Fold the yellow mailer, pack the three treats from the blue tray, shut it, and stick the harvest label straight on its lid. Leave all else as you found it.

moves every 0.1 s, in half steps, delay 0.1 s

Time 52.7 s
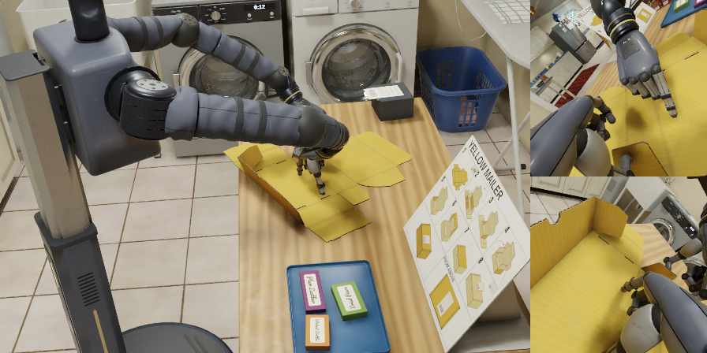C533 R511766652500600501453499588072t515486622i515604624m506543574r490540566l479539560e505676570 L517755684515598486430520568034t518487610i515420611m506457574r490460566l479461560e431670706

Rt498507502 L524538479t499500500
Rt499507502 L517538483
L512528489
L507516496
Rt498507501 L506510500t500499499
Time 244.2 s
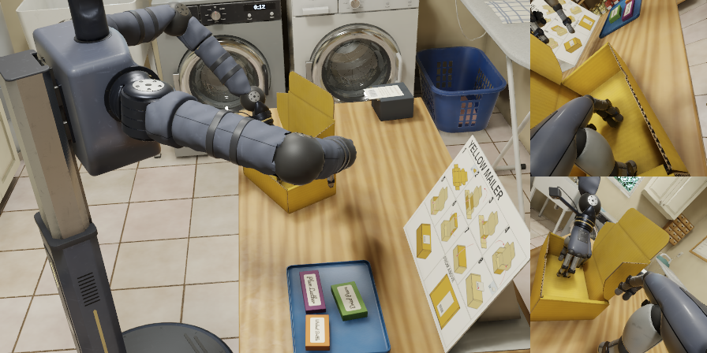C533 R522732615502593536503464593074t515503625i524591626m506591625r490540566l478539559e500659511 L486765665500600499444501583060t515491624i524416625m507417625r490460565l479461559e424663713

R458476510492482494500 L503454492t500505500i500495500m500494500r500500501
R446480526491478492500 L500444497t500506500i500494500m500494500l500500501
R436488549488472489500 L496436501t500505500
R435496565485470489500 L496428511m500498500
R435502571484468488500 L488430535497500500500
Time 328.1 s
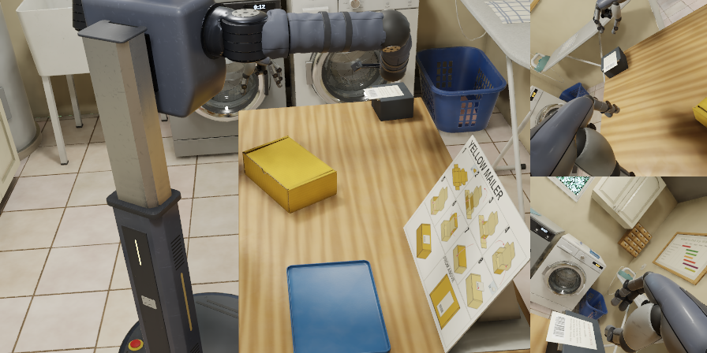C533 R579719731513579561516438577029t515525625i524569625m506569626r490540566l478539560e558646623 L480722719500600500407500464096t515512623i524396625m506394625r490460566l478461560e386661749

hold
hold
hold
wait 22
R494514500501500499500 L499502496500510500500
R490528501506498498500e496532498 L499504493501520501500
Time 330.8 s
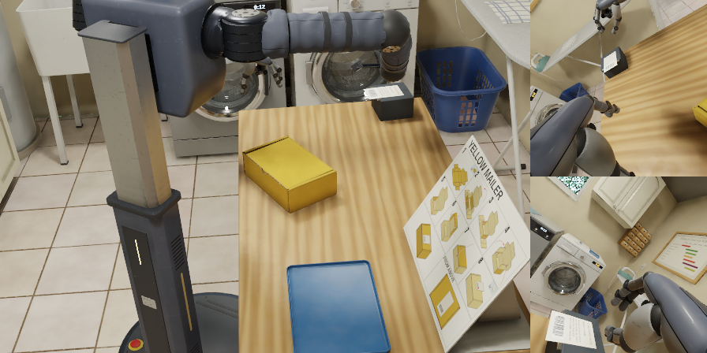C533 R579719731513579560517438577029t515525625i524569625m506569626r490540566l478539560e558646623 L480722719500600500407500464096t515512623i524396625m506394625r490460566l478461560e386661749

R487540501510496499500 L499506490501526501500
R486550499511494498500 L499506487500530503500
R481560503514494498500 L499506487500534503500
R477568504516494497500 L499506487501536501500
R476566503516492497500 L499506487503536503500
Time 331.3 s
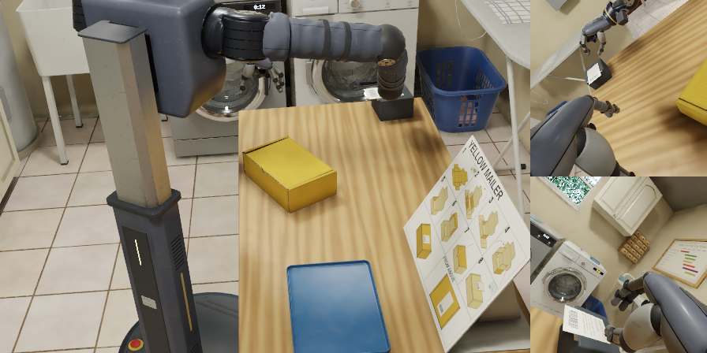C533 R576730732512573568513431572029t515525625i524569625m506569626r490540566l478539560e556658627 L480724716498600500401499488096t515512623i524396625m506394625r490460566l478461560e386658749

R479562500514494498500e471558536 L501506486503536503500
R483554499511496498500 L500506484500536503500
R486544502509496498500 L500508484500536503500e517470504
R489532502507496499500 L498508486500536503500
R493522501507498499500 L499506487501534501500
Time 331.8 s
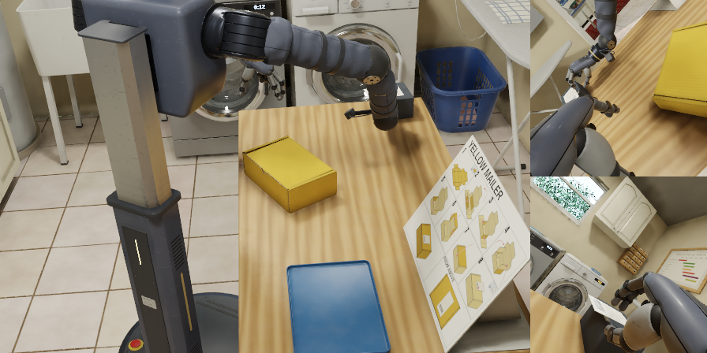C533 R570746732509564576507423564029t515525625i524569625m506569626r490540566l478539560e548673635 L480726713496600503403496523096t515512623i524396625m506394625r490460566l478461560e389652750

R497510500 L501502492501520501500
hold
hold
hold
R500500500
hold
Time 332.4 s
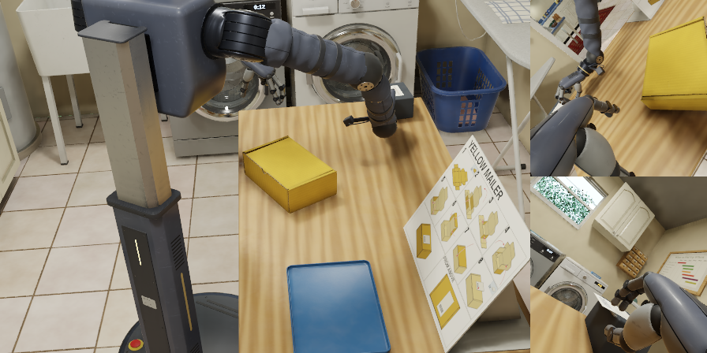C533 R569749733508561578506421561029t515525625i524569625m506569626r490540566l478539560e546677637 L480727711496600504407494537096t515512623i524396625m506394625r490460566l478461560e392649750

hold
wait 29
R496502522t500505500i500496500m500495500 L500502494500516500500
R494506545t500506500m500494500 L499506487501530501500
R494506551t500506500i500495500m500494500 L499508487503536503500
R496504541t500505500i500495500m500494500 L499508487501536504500
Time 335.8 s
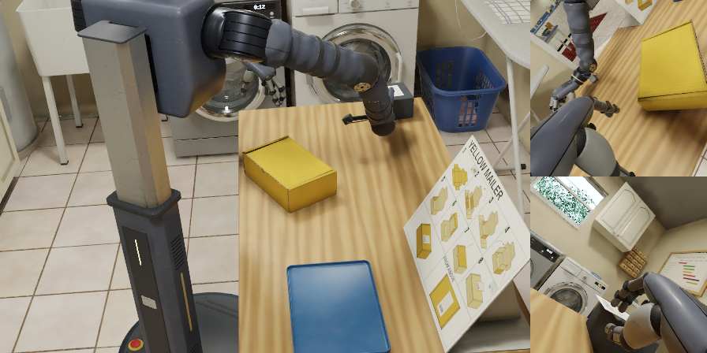C533 R568749737508561579506421561022t515529625i524566625m506565626r490540566l478539560e543679641 L480727709496600505412494547096t515512623i524396625m506394625r490460566l478461560e394648750

R495502531t500505500i500495500m500494500 L500506484500536503500
R497500521t500505500i500495500m500494500 L498506483501536501500e517508495
R499498511t500505500i500495500m500494500 L498506486503536503500e522508494
Rt500505500i500495500m500500499 L499508487503536503500e523510493
R500494500t500505500i500495500 L501508486500536503500
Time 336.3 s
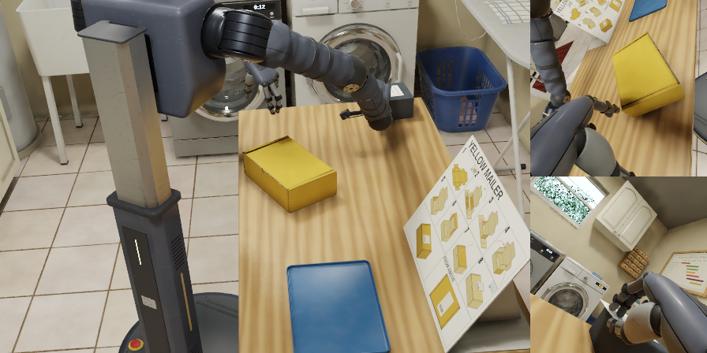C533 R568749745508561579506421561007t515536625i524559625m506557626r490540566l478539560e538682647 L479729706495600508433491574096t515512623i524396625m506394625r490460566l478461560e400650749

R500486500t500506500i500495500 L501508486500536503500
R504472502t500504498i500498499m500497499l501500499 L498506489503532503500
R507460502t501509496i499496498m500493498r500501498l501500498e527460492 L498504489503526503500
R514446501t502515493i498493497m500491497r500500497l501500497 L499504490501520501500
R521438500t502516494i498492497m499492497r500500497 L499504493500516500500
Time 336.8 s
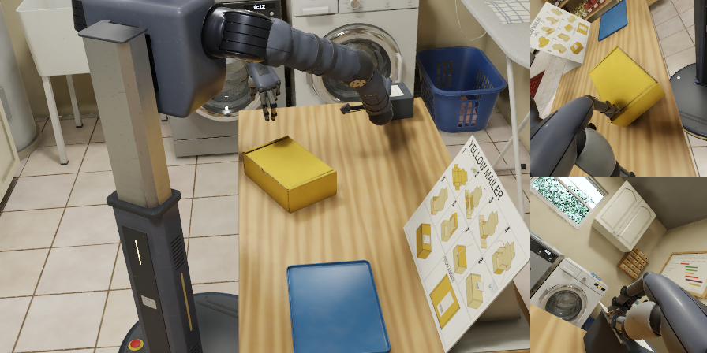C533 R569744745509561578507421561000t515541624i524554625m506555624r490540565l479539559e542677645 L479731703496599511459488591096t515512623i524396625m506394625r490460566l478461560e405653747

R528432502i498492497r500500497l501500497 L499502499500510500500
R530430503r500500497
R518440500r500500497l500500498e524464473
R504454496500498500500r500500497l500500498e519474470
R500474497l500500498e510484484
